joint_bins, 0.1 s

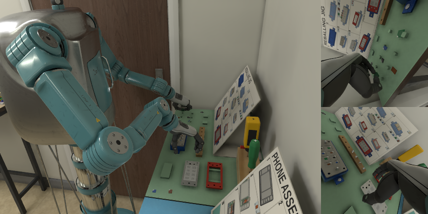R joints 38 31 -73 106 9 -74 69, 423 -97 71, 0 0 -100, 100 8 0, 64, tips 15 7 124, 21 86 125, 4 86 125. L joints 12 35 -36 95 -10 -57 23, 464 323 25, 15 50 -85, -96 27 -1, 4, tips 18 -33 106, 18 -59 108, 6 -44 69. Torso joints 459. Base. Camera 328 -820 624, 1 89 -45, 100 -4 -6

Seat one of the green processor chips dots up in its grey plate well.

128 128 128 128 128 128 128 171 128 128 128 128 128 128 128 128 128 128 128 128 129 128 127 128 0 128 128 128 128 128 128 128 128 127 128 128 128 128
